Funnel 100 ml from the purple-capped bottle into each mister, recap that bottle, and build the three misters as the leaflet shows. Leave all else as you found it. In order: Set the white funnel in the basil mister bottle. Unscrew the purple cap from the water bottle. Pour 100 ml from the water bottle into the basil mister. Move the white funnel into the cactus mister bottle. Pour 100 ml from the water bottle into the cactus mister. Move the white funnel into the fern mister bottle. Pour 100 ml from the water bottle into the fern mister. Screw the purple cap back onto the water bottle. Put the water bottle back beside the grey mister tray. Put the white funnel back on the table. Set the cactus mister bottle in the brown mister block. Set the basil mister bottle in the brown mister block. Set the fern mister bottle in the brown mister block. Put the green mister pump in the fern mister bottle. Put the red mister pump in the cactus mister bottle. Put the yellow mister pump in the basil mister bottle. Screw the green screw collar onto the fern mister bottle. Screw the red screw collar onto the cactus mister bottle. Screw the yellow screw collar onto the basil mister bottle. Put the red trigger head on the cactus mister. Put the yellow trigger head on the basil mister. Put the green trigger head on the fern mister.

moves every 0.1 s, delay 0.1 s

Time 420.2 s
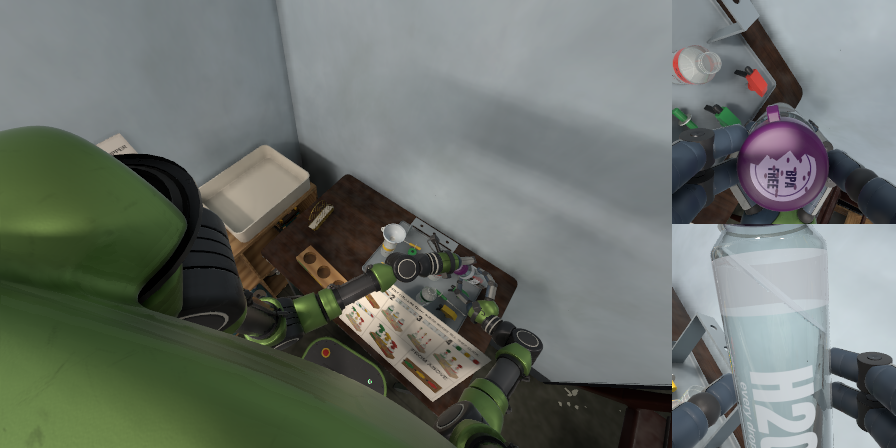C558 R612704324496499600572430502049t500467645i512532646m488532646e561657224 L593684325569569522571430495047t500533645i512470646m488469646e463657276

L498499499499500500500t500504500i500497500m500496500
L498499500494504500500t500511500i500488500m500488500
L498499501492510501500
L498499501500522503500m500492500
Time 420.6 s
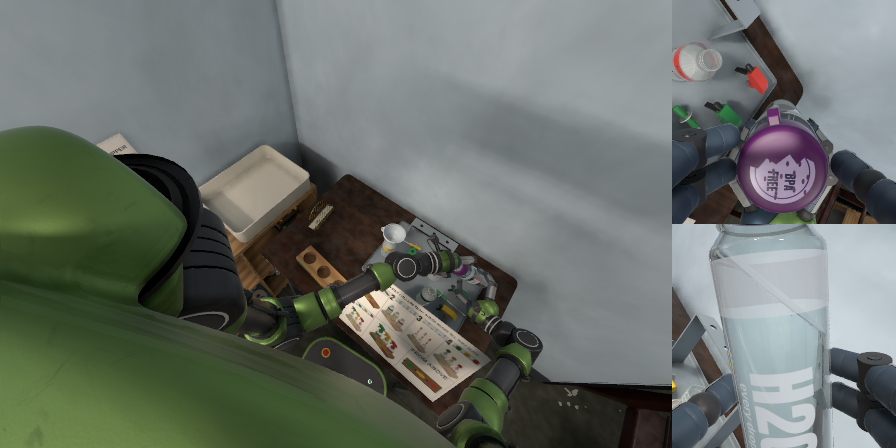C558 R612704324496498600572430502049t500467645i512532646m488532646e561657224 L592684325569570519571430496061t500540645i512463646m488461647e463657276

L498499500513534505500i500496500
L498499499530545505500
L499498499542551504500
L499498499549555503500
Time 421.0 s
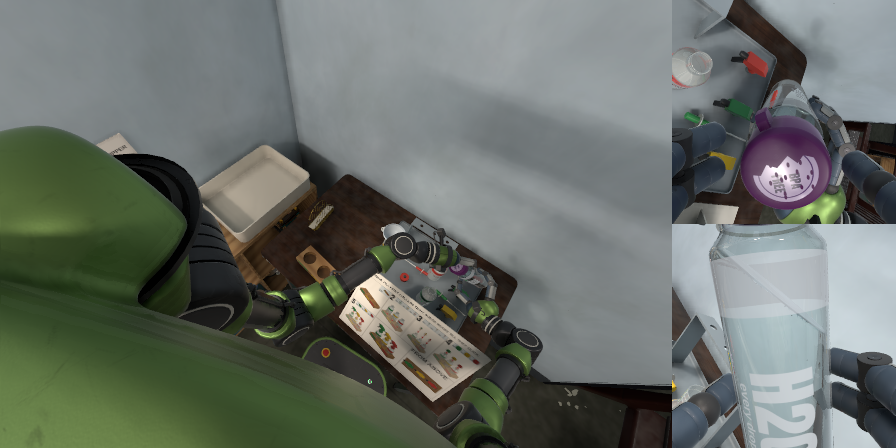C558 R612704324496499600572430502049t500467645i512532646m488532646e561657224 L592684325569572505568438461071t500544645i512457646m488456647e468656280

L498498499552556502500
L498499499553557503500
L498499499554557503500
L498500499554556504500
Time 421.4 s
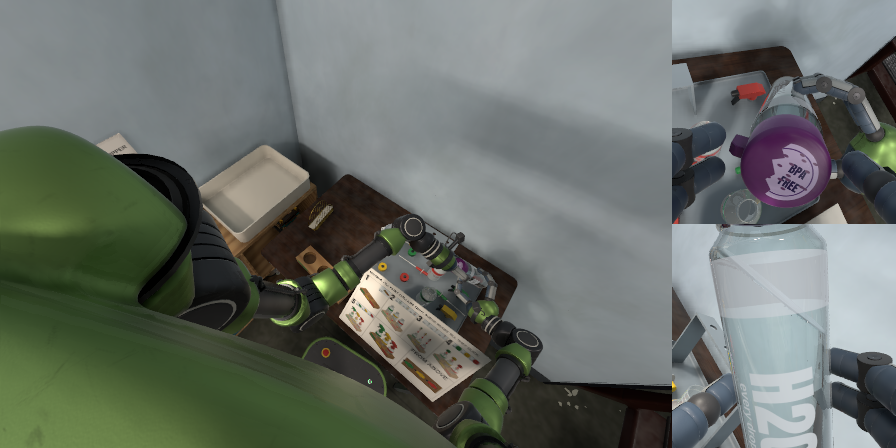C558 R612704324496498600572430502049t500467645i512532646m488532646e561657224 L592684325570571505527479406071t500544645i512457646m488456647e477654288

L498500499554556504500
L497499499554556504500
L497499499554556504500
L498498499554556504500
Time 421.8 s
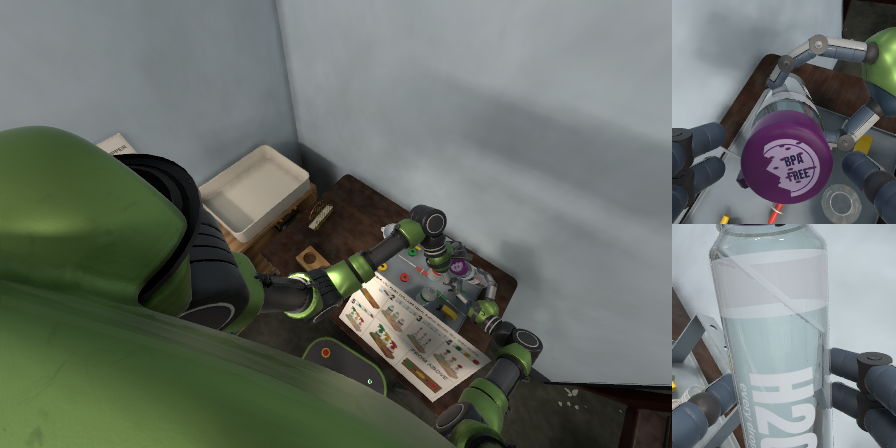C558 R612704324496498600572430502049t500467645i512532646m488532646e561657224 L592684325571571504468537413071t500544645i512457646m488456647e485651291

L498499499554555504500
L498498499554555504500
L498499499554555504500
L498499500554555504500
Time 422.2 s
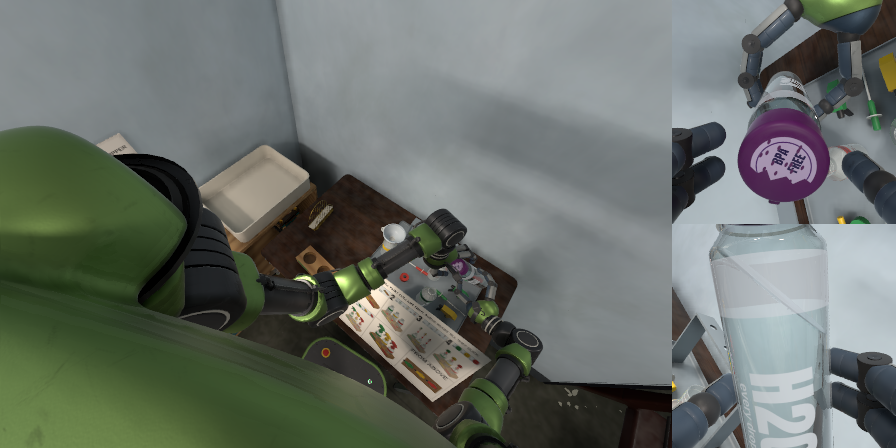C558 R612704324496498600572430502049t500467645i512532646m488532646e561657224 L592684325571571503430570489071t500544645i512457646m488456647e489650288

L498499500552553503500t500495500i500505500m500504500
L498499500545545503500m500505500
L498499499535534502500t500494500i500505500m500505500
L498499499522521501500t500495500i500505500m500505500
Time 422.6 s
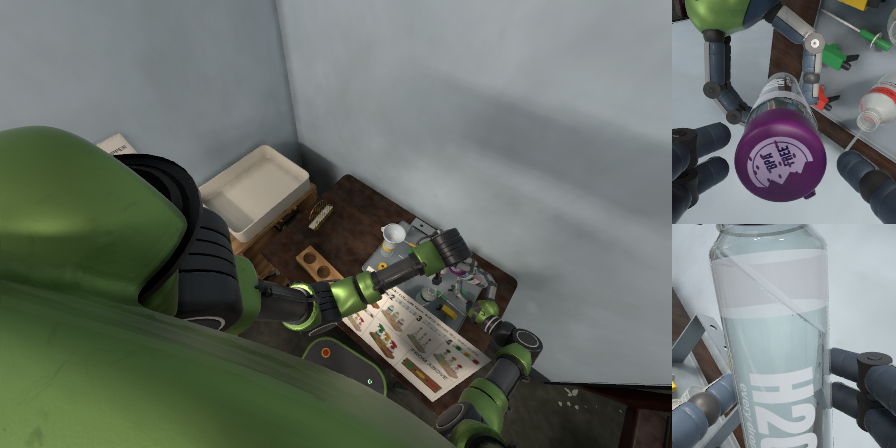C558 R612704324496498600572430502049t500467645i512532646m488532646e561657224 L592684325570572503438559552064t500541645i512460646m488460647e486652284

Lt500495500i500505500m500505500
Lt500495500i500505500m500505500
Lt500495500i500505500m500505500
Lt500495500i500505500m500505500
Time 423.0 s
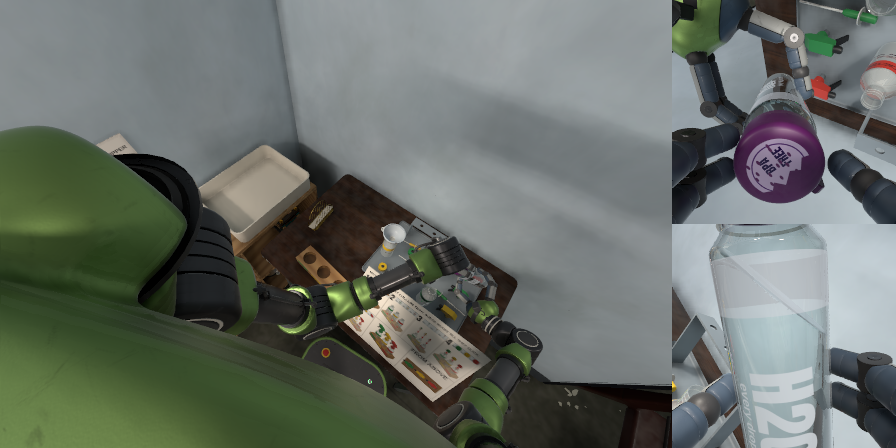C558 R612704324496498600572430502049t500467645i512532646m488532646e561657224 L592684325569572503445550567053t500535645i512466646m488465647e483653282

L499500500501500500500t500496500i500505500m500505500
Lt500496500i500501500m500505500
L499500499500500500500i500503500m500503500
L499500499494494499500t500485496i500511498m500511498
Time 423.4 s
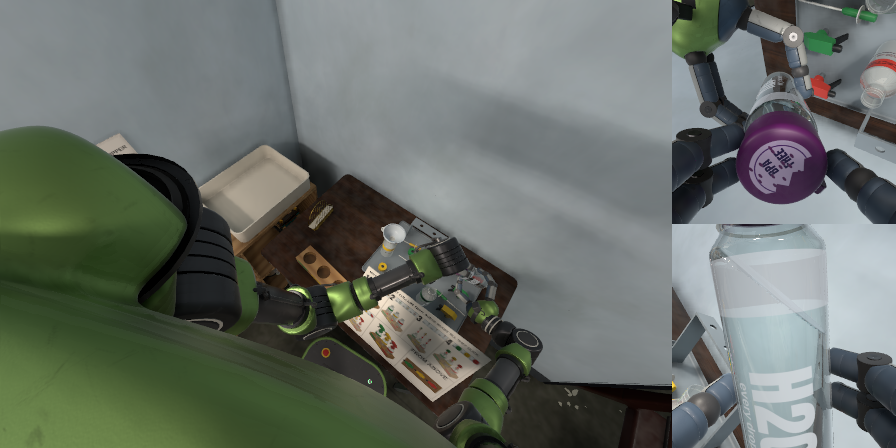C558 R612704324496498600572430502049t500466645i512532646m488532646e561657224 L592684325569572504445549568047t500532645i512468646m488468647e483653282

L499500499486486499500t500476492i500520495m500519495
L499499500473473498500t500473490i500522494m500522494
L498499500462461498500t500473490i500523493m500523493
L498499500454453498500t500474491
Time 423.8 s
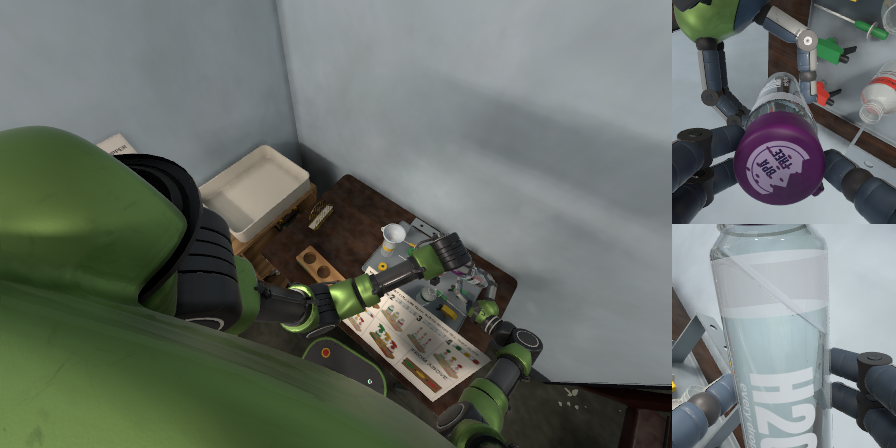C558 R612704324496499600572430502049t500467645i512532646m488532646e561657224 L592685325570571503436560548043t500529644i512469646m488469647e485652284

L498499499450449498500
L498498499448448498500i500523494
L498498499447447498500
L498498499447447498500
